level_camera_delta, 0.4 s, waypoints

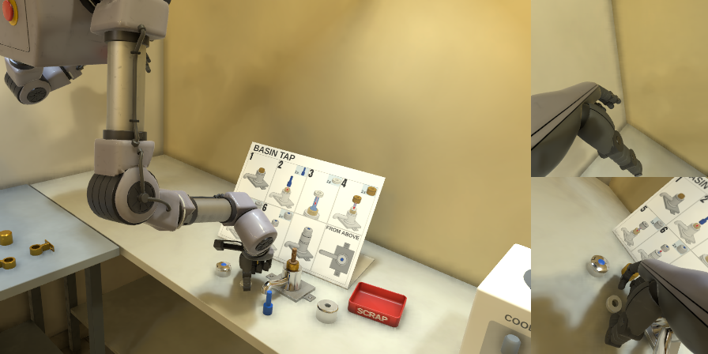R 8 660 991, 0 100 0, 6 0 100, 28, tips 16 16 108, 23 74 109, 5 43 74, -11 40 65, -27 38 59. L -391 244 1632, 44 87 23, 30 10 -95, 96, tips 15 12 123, 26 -105 124, 5 -106 125, -16 -106 122, -40 -102 103. Base. Camera 671, 3 36 93, 100 -8 0

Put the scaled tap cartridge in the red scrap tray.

R570420504499500476489t500509500i500492500m500501499r500500500l500500500 L500500500 B500500500
